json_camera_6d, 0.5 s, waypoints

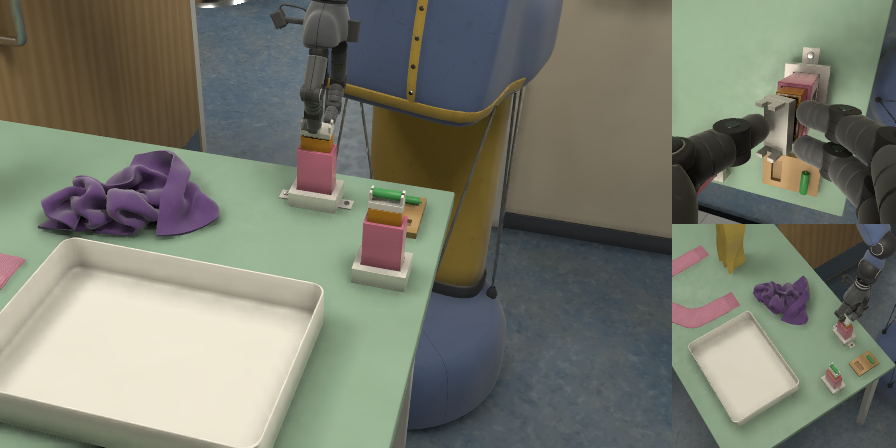R -28 -169 1313, -10 92 38, 22 -35 91, 19, tips 0 -23 176, 15 19 177, -15 19 177. Camera 803, 2 -80 -60
{"arm": {"position": [-0.028, -0.169, 1.313], "rotation": [-0.970, -0.174, 0.170, 0.222, -0.347, 0.911], "gripper": 0.019, "thumb": [0.000, -0.023, 0.176], "index": [0.015, 0.019, 0.177], "middle": [-0.015, 0.019, 0.177]}}

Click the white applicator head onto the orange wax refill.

{"arm": {"position": [-0.029, -0.162, 1.311], "rotation": [-0.971, -0.164, 0.174, 0.236, -0.556, 0.797], "gripper": 0.036, "thumb": [0.000, -0.030, 0.176], "index": [0.015, 0.028, 0.178], "middle": [-0.015, 0.028, 0.178]}}
